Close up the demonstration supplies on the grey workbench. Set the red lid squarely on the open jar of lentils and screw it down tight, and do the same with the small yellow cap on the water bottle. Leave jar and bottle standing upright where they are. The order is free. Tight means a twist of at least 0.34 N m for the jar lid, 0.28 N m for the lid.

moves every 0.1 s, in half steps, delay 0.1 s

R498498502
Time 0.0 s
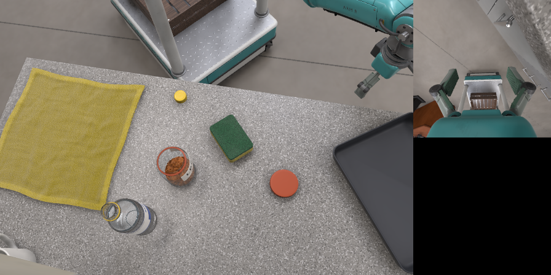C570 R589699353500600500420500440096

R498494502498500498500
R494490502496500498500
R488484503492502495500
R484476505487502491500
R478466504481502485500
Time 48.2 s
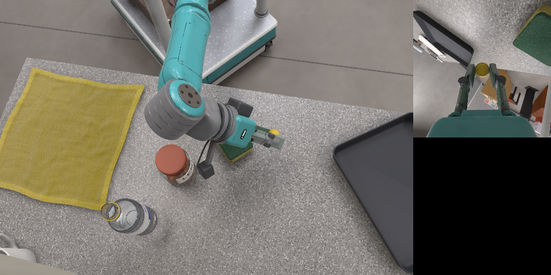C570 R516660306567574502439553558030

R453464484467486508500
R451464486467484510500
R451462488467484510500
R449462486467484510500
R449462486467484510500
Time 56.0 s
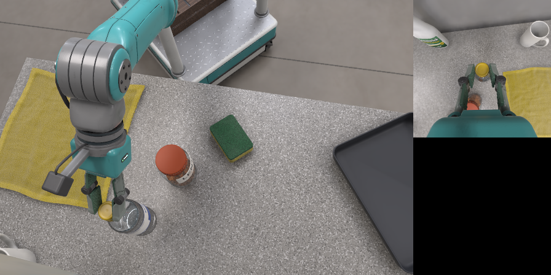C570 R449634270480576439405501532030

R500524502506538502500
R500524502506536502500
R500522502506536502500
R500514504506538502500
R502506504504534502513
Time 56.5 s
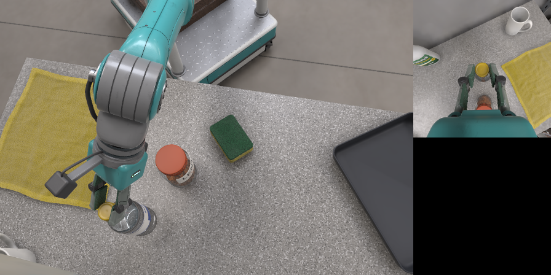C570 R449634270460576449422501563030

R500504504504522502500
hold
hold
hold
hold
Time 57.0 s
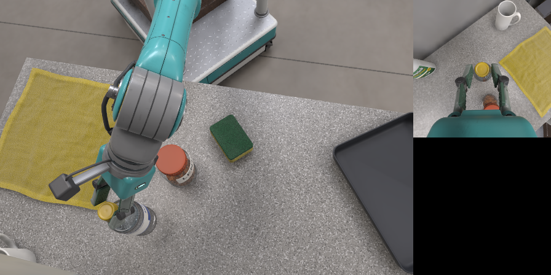C570 R449635270452577457434500575044

R502494504500498500500
R498490502500484500500
R494486500500470500500
R496490502500464500500
R498492502498464500500
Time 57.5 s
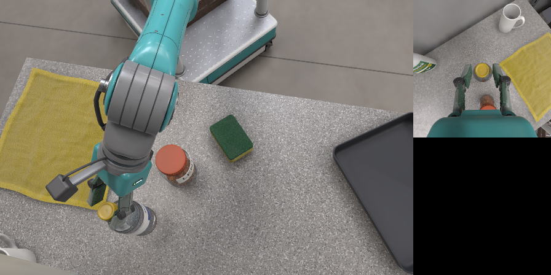C570 R449634270457577452425499566044

R500496502498464500500
R498498504500464500500
R500498504500464500500
R500496504500464500500
R498494504500464500500
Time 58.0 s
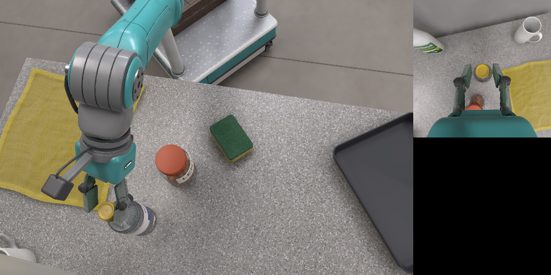C570 R449633270476577440407499537044

R500496502500462498500
R500498502500462498500
R498496504498464500500
R500496504498464500500
R500496504500464500500
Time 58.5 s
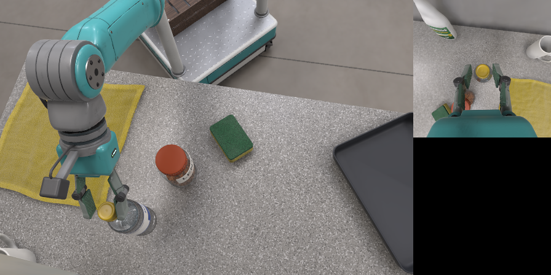C570 R448633270498576436400499502044

R500496502500464500500
R498496502500464498500
R500496504500464498500
R500496504500466500500
R500496504500478500500
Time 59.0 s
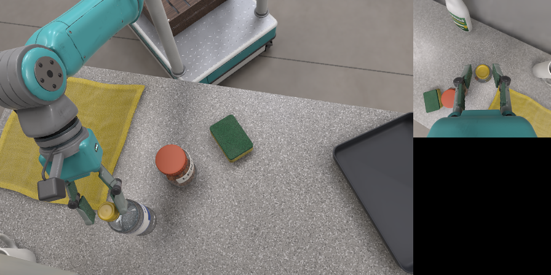C570 R448633269521576439405500467044

hold
hold
R500496504500502500476
hold
hold
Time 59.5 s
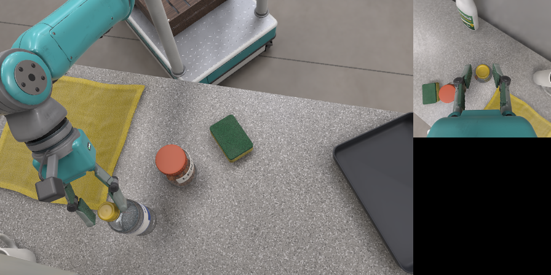C570 R448633270526577441409500459044

hold
hold
hold
R502500502500502500500
R502510502502514500500
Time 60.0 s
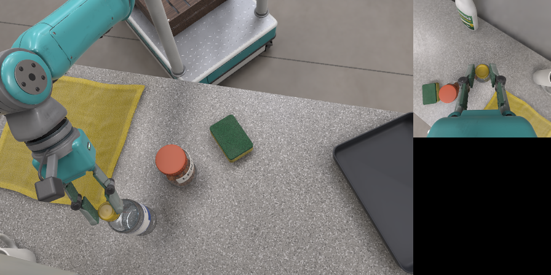C570 R448633270526577441409500459030

R504522502502530500500
R504524502502536500500
R504524500504536500500
R502524500504538500500
R502524500504538500500
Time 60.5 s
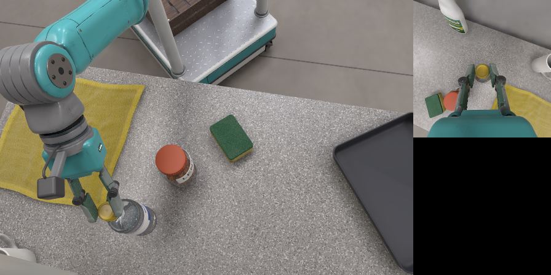C570 R448633270511577437401500483030

R502524500504536500500
R502524500504536502500
R502524500504538500500
R500524502504538500500
R502524502504538500500
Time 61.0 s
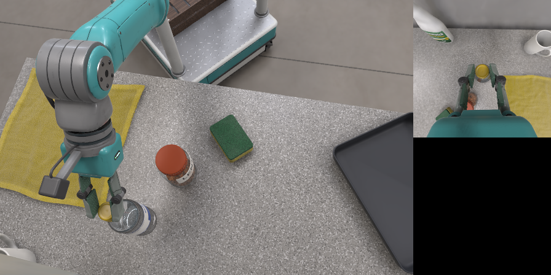C570 R448633270489576437402500518030

R500524500504538500500
R500524500504536500500
R500524502504536500500
R500524502504538500500
R500524502506538500500
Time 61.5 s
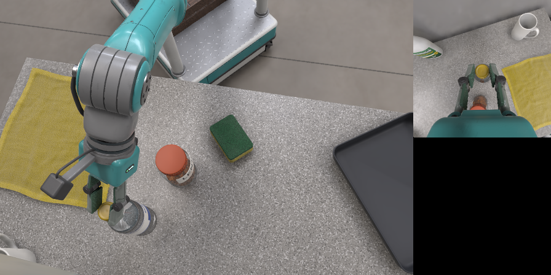C570 R448633269467576444414501551030

R500516502504536500500
R500508504502534500500
R500506504502522500500
hold
hold
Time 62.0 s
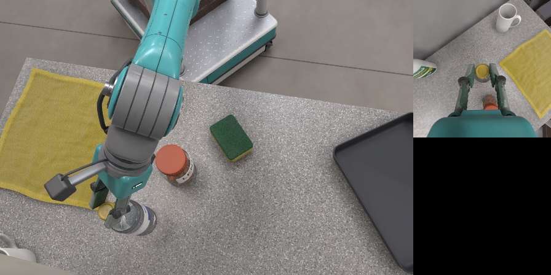C570 R449633269452576456433501574030

R500496504500500500500
hold
hold
hold
R500496502500500500514
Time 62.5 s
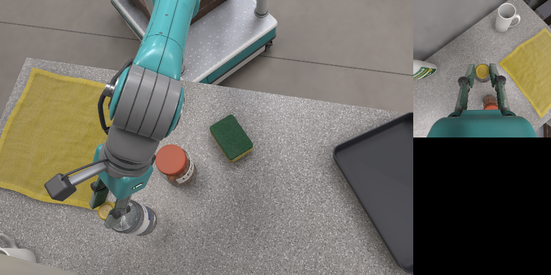C570 R449633269452576457433501575030

hold
hold
hold
hold
R500496504
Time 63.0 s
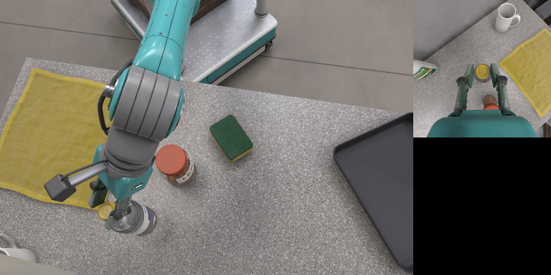C570 R449633269452576457433500575041

hold
R500498504502488500500
R500498504502472500500
R500498504500466500500
R500498504500464500500
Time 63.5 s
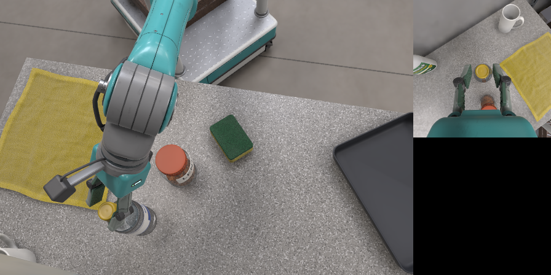C570 R449633269457577453426500567045

R500496504500462500500
R498496504498464500500
R498496504498464500500
R500498502500464500500
R500496502500464500500
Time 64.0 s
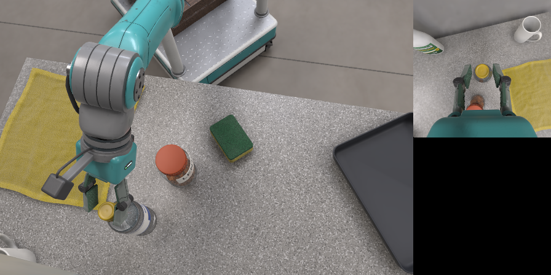C570 R448634270475576440407500538044

R500496504500464500500
R500496504500464500500
R500496504500464498500
R500496502500462498500
R498496502500462500500
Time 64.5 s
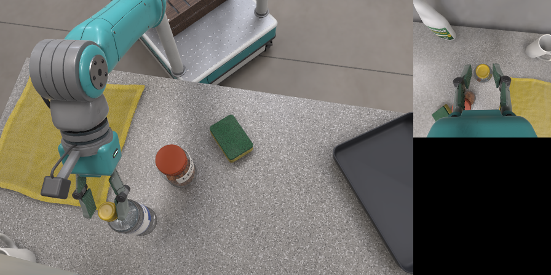C570 R448633270497577436400499504044

R500496504498464500500
R500496504498464500500
R500498504500464500500
R500496504500466498500
R498494504500476498500
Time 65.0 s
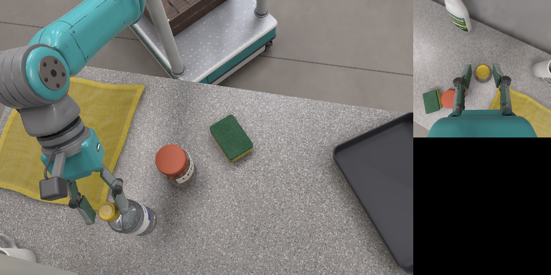C570 R448634270520576439405499468044

hold
hold
R502498504500500500476
hold
hold
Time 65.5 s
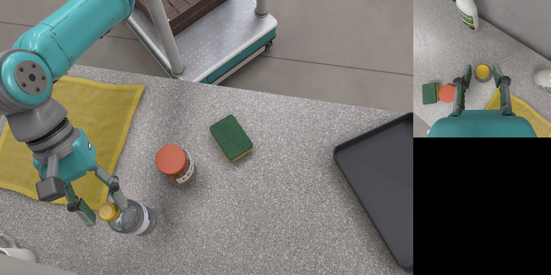C570 R448634270527576441409500458044

R500496502
hold
R500496504
R500496504500502500500
R502506502502514500500
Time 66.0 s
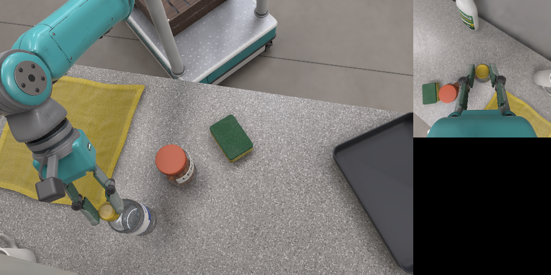C570 R448634270527576441409500458030

R502518502502528502500
R504522502502534502500
R504522502504536500500
R502522500504538500500
R502522500504538502500
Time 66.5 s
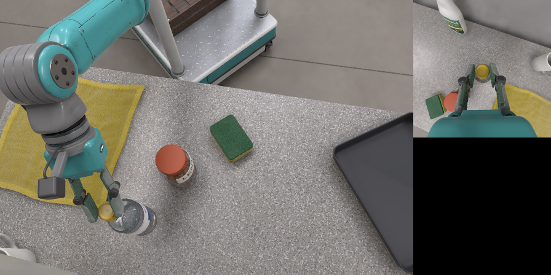C570 R448634270510576436401500485030

R502522500504536502500
R502524502504536500500
R502524502504538500500
R502524500504538500500
R502524500506536500500
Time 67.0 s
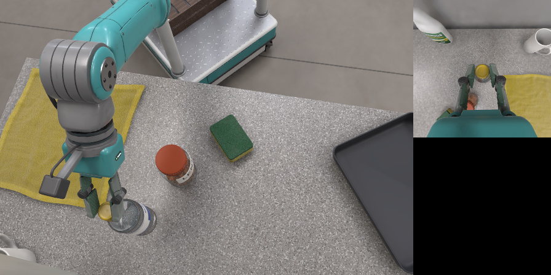C570 R448634270487576437402500520030

R500524502506536500500
R500524502504538500500
R500524502504538500500
R500522502506538500500
R500522502506538500500
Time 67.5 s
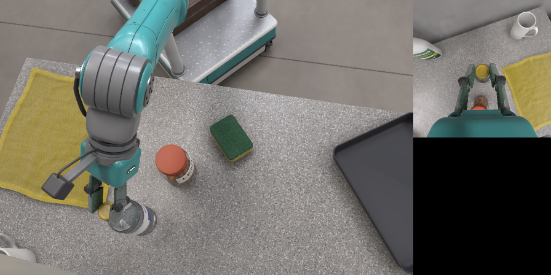C570 R448634269466576445415501553030

R500516502504536500500
R502506504502536500500
R500504504502524500500
hold
R500504504502502500500
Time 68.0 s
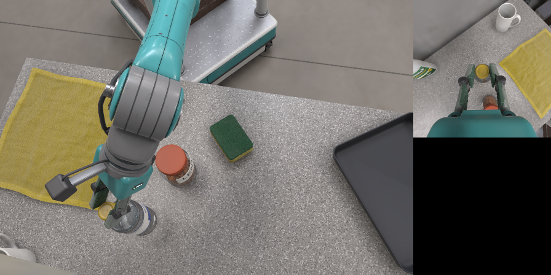C570 R449634269452576457433500574030

hold
R500496504500500500500
hold
hold
hold
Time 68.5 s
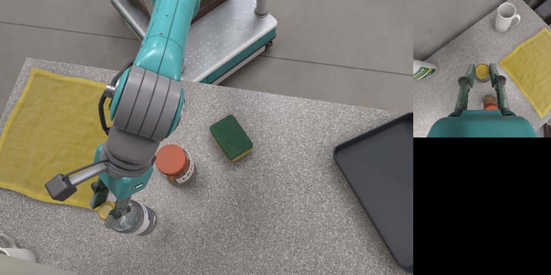C570 R449634269452576457434501575030

R500496502500500500514
hold
hold
hold
hold
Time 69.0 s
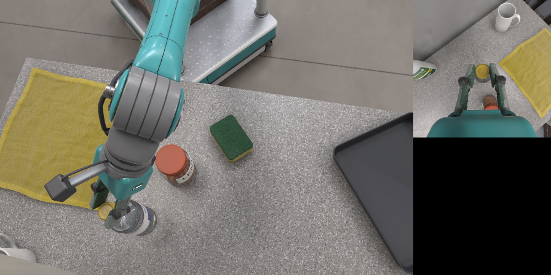C570 R449634269452576457434500575032

hold
hold
R500486504502490500500
R500472504502474500477
R500472504500466500500
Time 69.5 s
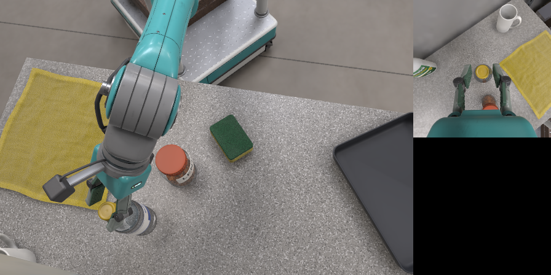C570 R448632269454577455429500571044

R500486504500462500500
R500496504500462500500
R500498504500462500500
R500496504498462500500
R500496502498462500500
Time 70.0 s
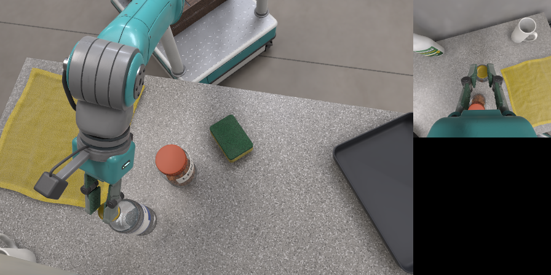C570 R448630270473577442409499541021

R498496502500464500500
R500498504500464500500
R500496504500462498500
R498496504500462498500
R500496504500462500500
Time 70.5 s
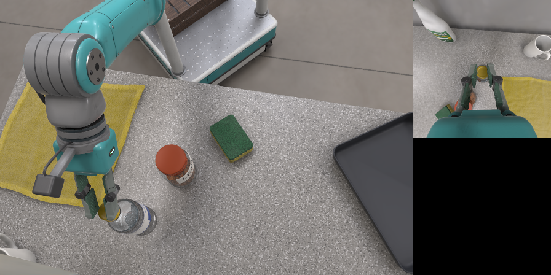C570 R448630269496577436400500506021

R500498504500462500500
R500496502500462500500
R498494502500464500500
R500498504500464498500
R500502504500462498500
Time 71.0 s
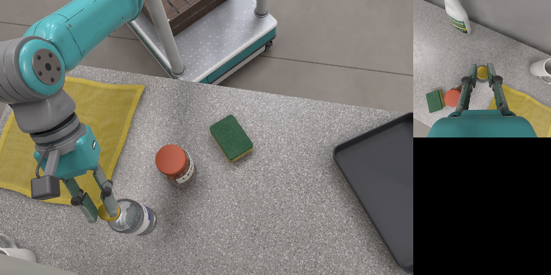C570 R448630269519577439405499470021

R500510504500482500500
R502520502502514500500
R504528502504532500500
R504538500506538500500
R502544500506540500500
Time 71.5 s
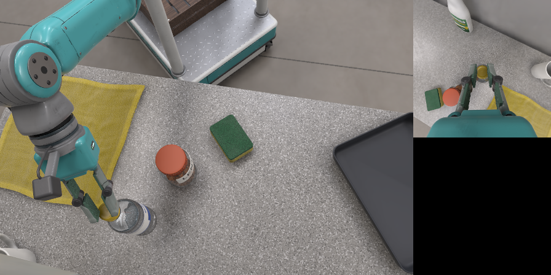C570 R448631269517577438404499473022

R502550500506540498500
R500556498508540499500
R500562498510538499500
R500564498510538499500
R500566498508540499500
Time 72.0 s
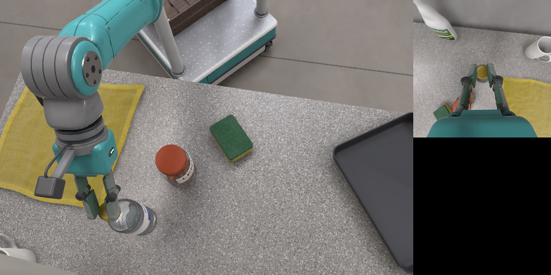C570 R448631269494577436400500509022

R498566498508540499500
R498566498510538499500
R498566500510538499500
R498566500508540497500
R496566500508540497500
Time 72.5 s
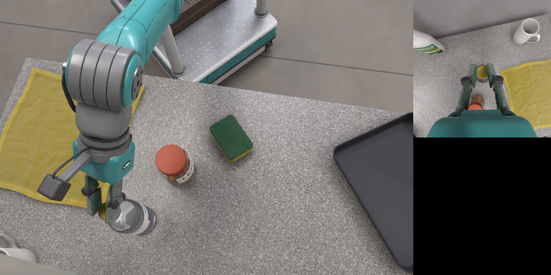C570 R448631269471577443410499544023

R496566500508540497500
R496566502508540497500
R496566504508542497500
R496566506508532495500
R496566506
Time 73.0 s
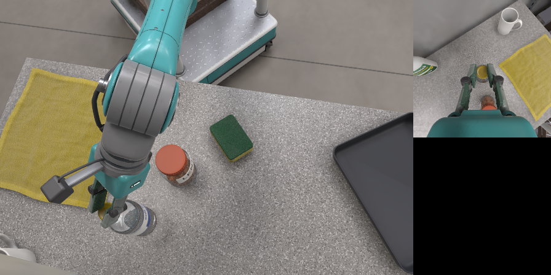C570 R449631269453576456431499572023

hold
hold
R496544506504504496500
R498522506502504498500
R500508506
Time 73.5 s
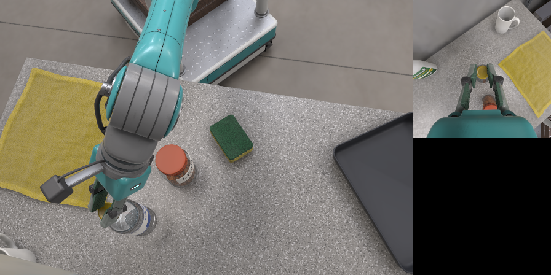C570 R448631269452576457433499574022

R500496506500502498530
R500492506
R500488506
R503482508
R507476511498500500500
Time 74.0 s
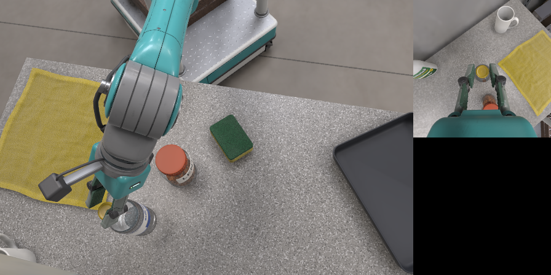C570 R449630269452577457433499574039

R513468517498496502500
R518460523498492504540
R524458532496484504540
R525460540496476504536
R525470542496474504500
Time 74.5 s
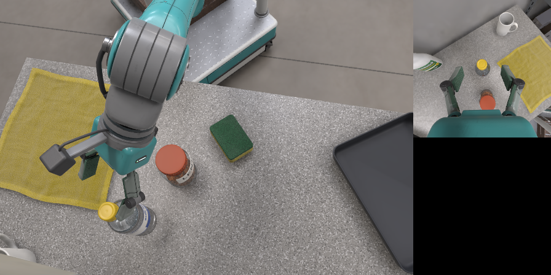C570 R453621275455574451426500568086

R523474540496472504500
R518480533496476504500
R512482527496482504500
R511488519498488502500
R505492512500492500500
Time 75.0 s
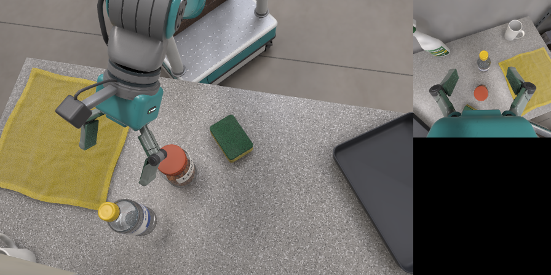C570 R459615284464571439413499550096

R502494506
hold
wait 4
R498498502
hold
hold
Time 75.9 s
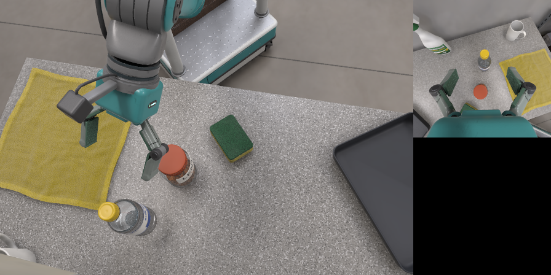C570 R459615285466571438412499548096

hold
hold
hold
R500496504
hold
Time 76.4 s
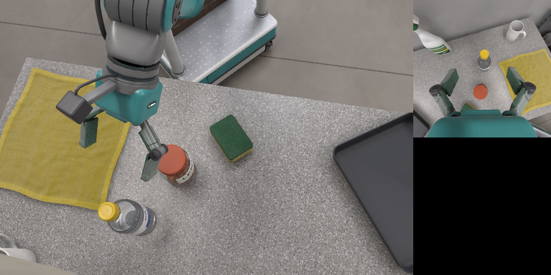C570 R459615285466571438412499548096

hold
hold
hold
hold
hold
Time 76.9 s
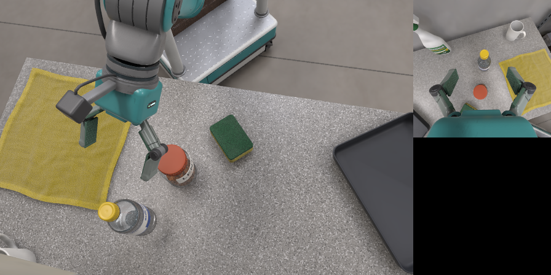C570 R459615285466571438412499548096

done
